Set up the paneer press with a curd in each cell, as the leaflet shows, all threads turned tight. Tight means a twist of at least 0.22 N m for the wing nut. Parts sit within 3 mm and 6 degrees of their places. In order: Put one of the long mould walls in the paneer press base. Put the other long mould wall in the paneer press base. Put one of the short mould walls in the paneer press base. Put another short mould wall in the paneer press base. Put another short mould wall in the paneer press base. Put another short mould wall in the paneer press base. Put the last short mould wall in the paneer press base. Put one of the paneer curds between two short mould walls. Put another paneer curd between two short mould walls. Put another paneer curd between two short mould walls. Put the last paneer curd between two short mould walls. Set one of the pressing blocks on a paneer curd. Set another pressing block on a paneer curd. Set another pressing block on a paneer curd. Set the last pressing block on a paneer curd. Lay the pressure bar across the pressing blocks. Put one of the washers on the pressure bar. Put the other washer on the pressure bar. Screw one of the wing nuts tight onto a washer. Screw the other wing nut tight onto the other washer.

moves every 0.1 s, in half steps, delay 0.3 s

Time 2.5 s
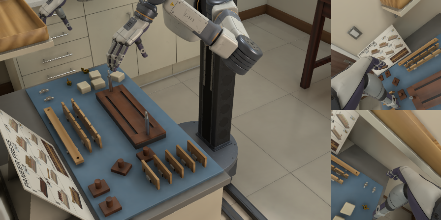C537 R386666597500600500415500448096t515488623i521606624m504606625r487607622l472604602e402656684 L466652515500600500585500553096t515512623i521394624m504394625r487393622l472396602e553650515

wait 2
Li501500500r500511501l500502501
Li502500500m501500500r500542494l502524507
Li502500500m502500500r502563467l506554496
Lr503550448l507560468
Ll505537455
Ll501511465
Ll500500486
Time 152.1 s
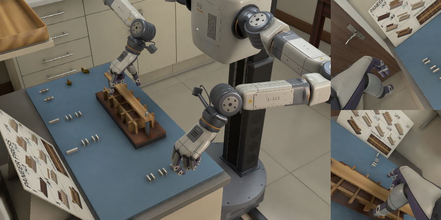C537 R454702551503600497414501450060t515496625i515598625m506544574r490540566l479539559e433632634 L510696443500600500585500552028t515475624i524432625m506431625r490460566l479461560e611650474

R386494558t501509485i501490490e503506599
R387496556502498502500t501511489i501491497e507508586
R387496556t500506497i500499499e510510577
R389504554t500504498i501496499m500500499r500500499l500500499e510512565
R389518554t500502499i500498500m500499500r500500501l500501500e510512551
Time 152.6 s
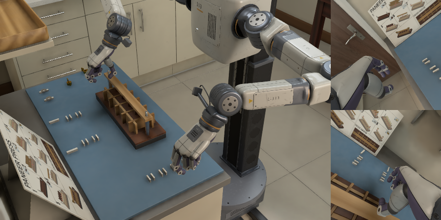C537 R429701564502600497414501450029t516515609i516574608m506544574r490540566l479539559e433632655 L509696444500600500585500552028t515475624i524432625m506431625r490460566l479461560e611650474

R393536553500500502500t500503499m500500501r500500501
R395548553t501503500m500500501l500500501
R398556550502498502500t500501500i500499500
R398558550t500502499i500497499m500500498r500500498l501500499
R400556548t500500499i500499500m500500499r500500499l501500500e498524500
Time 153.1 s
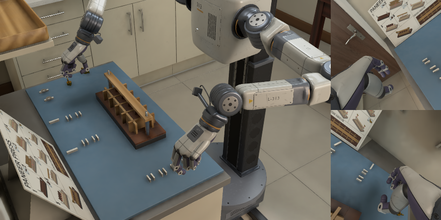C537 R402705577502600498414501449019t516522606i517569607m506544574r490540566l478540559e435635670 L510696444500600500585500552028t515475624i524432625m506431625r490460566l479461560e611650474

R402556548500500502500t500503500i500497500m500500499r500500498l500500499e497522494
R402556548t501501501i500501501m500500501r500500501l500500501
R400558550
R412550544500500502500
R430538533
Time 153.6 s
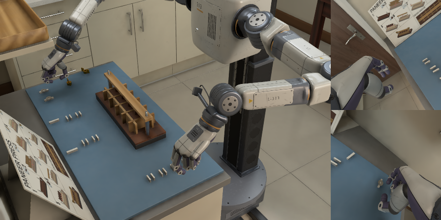C537 R377720589501600500415501448016t517525606i517567607m506544573r490540565l479539559e435642672 L510696443500600500585500552028t515475624i524432625m506431625r490460566l479461560e611650474

R457524521
hold
R496502503500500502500
hold
R500500500
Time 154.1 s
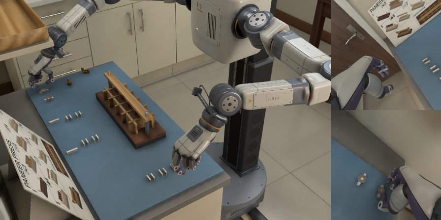C537 R359730598501600500415501448016t517525606i517568608m506544574r490540566l479539560e433651666 L509696443500600500585500552028t515475624i524432625m506431625r490460566l479461560e611650474

hold
R502510498
R502522500
R500530500
R500528500
R500522500e499506492
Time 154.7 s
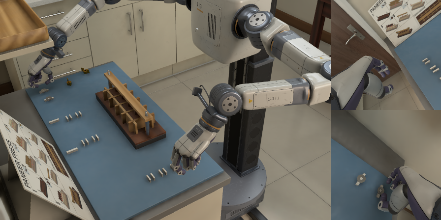C537 R359730598500600500415500448016t517525606i517569608m506544574r490540566l479539560e433651666 L509696443500600500585500552028t515475624i524432625m506431625r490460566l479461560e611650474

R500514500t500505500i500495500e499502494
Re499498496
Ri501495500
R500502500t500502500i501495500
Rt499500500i500497500
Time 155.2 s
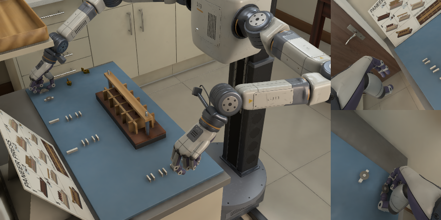C537 R359736598500600500415500448015t517526606i517568608m506544574r490540566l479539560e433654664 L509696443500600500585500552028t515475624i524432625m506431625r490460566l479461560e611650474

Rt500499499i500498499r500500499l500500499
Rt500502498i500497498m500500497r500500497l500500497
hold
Rt501504499i501496499m500500497r500500497l501500497
Ri501495499m500500497r500500497l501501498
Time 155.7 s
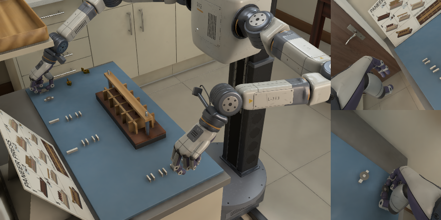C537 R359736598500600500415500448010t517529607i518563608m506544574r490540566l479539560e433654664 L510696443500600500585500552028t515475624i524432625m506431625r490460566l479461560e611650474

Rm500500497r500500497l501501498
Rm500500497r500500497l500500498
R502488500t500505497i501493497m500500497r500500497l500500498
R506462499500496500500t500506497m500500497l500500498
R530442495498486502500m500500497r500501498l500501498
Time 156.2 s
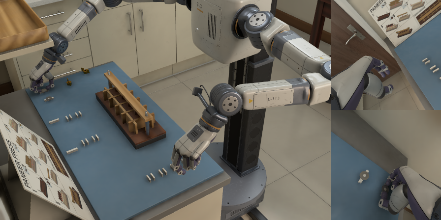C537 R359736598500600500415500448009t518529607i518563608m506544569r490540561l479540555e433653664 L510696443500600500585500552028t515475624i524432625m506431625r490460566l479461560e611650474

R565436490499468506500m500500497l500501498
R597442485500452510500m500501498r499501498
R610446481500446510500l500501499e527472573
R618450480500442510500m500501499r500501499e528474566
R618450480502442512500e527476557
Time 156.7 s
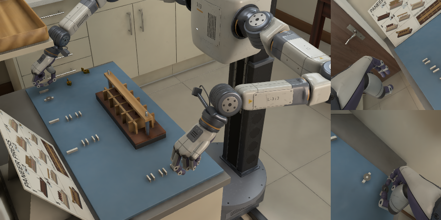C537 R365727597498600500421498439009t518529607i518563608m506544564r490541558l479541552e434649671 L509696443500600500585500552028t515475624i524432625m506431625r490460566l479461560e611650474

R621450481502442512500
R619450482504442512500r499501499
R621450481504440512500
R620450479506440511500
R618452480508442511500
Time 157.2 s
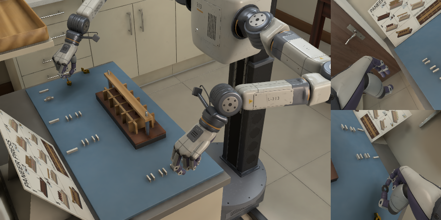C537 R393714592488599497458492409010t518529607i518563608m506545563r490542556l478542551e441643687 L510696443500600500585500552028t515475624i524432625m506431625r490460566l479461560e611650474

R618450478508442513500e505480505
R606460482508448513500e500482498
R585480487507458509500e497484492
R555506491505472505500
R525526494
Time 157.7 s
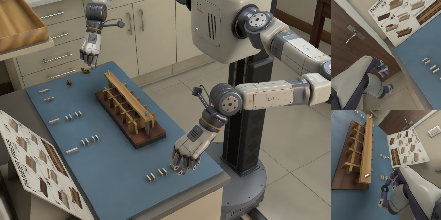C537 R423701587479598494508496400010t518529607i518563608m506545563r489543556l478542551e445640693 L510696443500600500585500552028t515475624i524432625m506431625r490460566l479461560e611650474

R508530497
hold
R500506500
hold
hold
